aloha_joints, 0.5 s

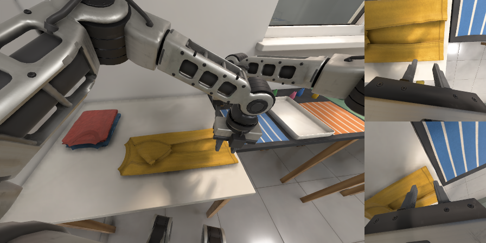R joints 97 16 -106 66 -74 86 -133, 515 -93 92, -13 -4 -99, 2 -100 4, 42. L joints 111 -6 -113 91 108 -67 91, 366 -90 95, 6 2 -100, 2 -100 -2, 40. Torso joints 304. Base. Camera 120 14 440, 70 12 -70, 17 -99 0
[1.931, -0.107, -1.972, 1.595, 1.887, -1.167, 1.589, 0.36, 1.691, 0.276, -1.855, 1.160, -1.286, 1.507, -2.319, 0.38, 0.304, 0.000, 0.000, 0.000]

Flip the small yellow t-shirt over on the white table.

[1.871, -0.219, -2.014, 1.449, 1.873, -1.141, 1.752, 0.36, 1.643, 0.255, -1.856, 1.140, -1.321, 1.479, -2.501, 0.38, 0.304, 0.000, 0.000, 0.000]
